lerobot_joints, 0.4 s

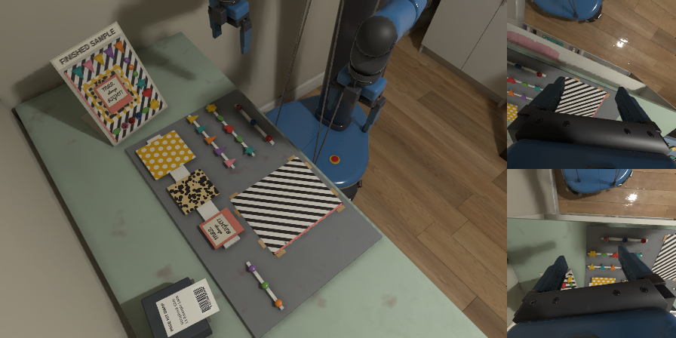R joints -15 6 108 0 -114 15, 446 -117 1024, 0 0 -100, 0 100 0, 94. L joints 8 3 107 0 -111 -8, 445 269 1003, 0 0 -100, 0 100 0, 94. Torso joints 845. Base. Camera 1053 473 1692, -41 -35 -84, -64 77 0
{"right_j1.pos": -15.1, "right_j2.pos": 5.8, "right_j3.pos": 108.1, "right_j4.pos": 0.0, "right_j5.pos": -114.0, "right_j6.pos": 15.1, "right_grip.pos": 100, "left_j1.pos": 8.4, "left_j2.pos": 3.4, "left_j3.pos": 107.3, "left_j4.pos": 0.0, "left_j5.pos": -110.7, "left_j6.pos": -8.4, "left_grip.pos": 100, "t1.pos": 845.0, "forward.pos": 0.0, "left.pos": 0.0, "turn_left.pos": 0.0}

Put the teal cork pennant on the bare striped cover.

{"right_j1.pos": -14.4, "right_j2.pos": 5.1, "right_j3.pos": 109.5, "right_j4.pos": -0.3, "right_j5.pos": -114.0, "right_j6.pos": 14.2, "right_grip.pos": 100, "left_j1.pos": 6.6, "left_j2.pos": 3.3, "left_j3.pos": 107.3, "left_j4.pos": 0.0, "left_j5.pos": -110.6, "left_j6.pos": -9.1, "left_grip.pos": 57, "t1.pos": 845.0, "forward.pos": 0.0, "left.pos": 0.0, "turn_left.pos": 0.0}
